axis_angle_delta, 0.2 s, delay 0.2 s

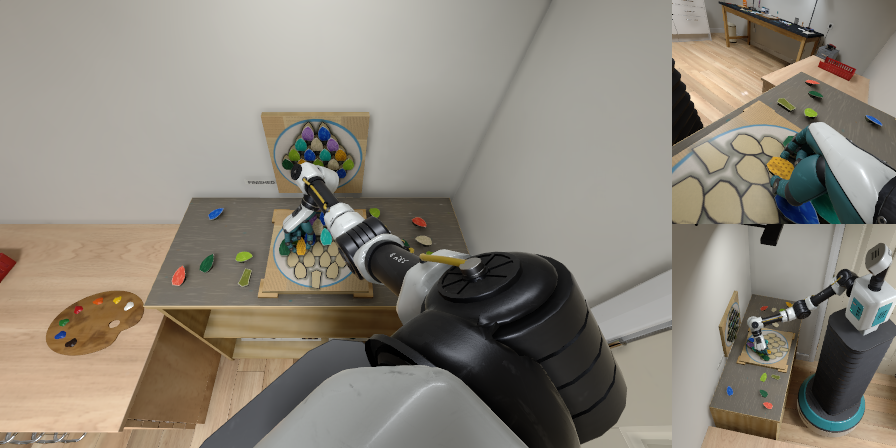R 471 -265 38, -35 13 -93, 42 91 -3, 14, tips 15 27 124, 15 69 125, 7 43 68, -10 42 61, -22 40 55. Base. Head -40 52. Camera 50 -53 746, 47 -39 -79, -64 -77 0

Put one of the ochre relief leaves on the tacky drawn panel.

position: -0.2 0.0 0.4; gripper: 1.6; thumb: 0.0 -0.2 0.0; index: 0.0 0.2 0.0; middle: 0.0 0.0 0.0; ring: 0.0 0.0 -0.1; little: 0.1 0.0 0.0
base: 0.0 0.0 0.0
head: 0.1 0.0
